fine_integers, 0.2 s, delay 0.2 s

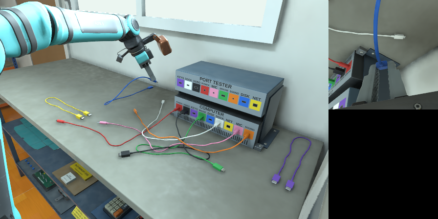R 756 130 153, 36 -27 -89, 59 80 0, 16. Base. Camera 99 -491 465, 68 57 -46, 65 -76 1
75605,13005,15300,8438,25593,-1982,1569,0,0,0

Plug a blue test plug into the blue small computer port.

69923,716,16546,3469,25765,-932,21,12,2,1
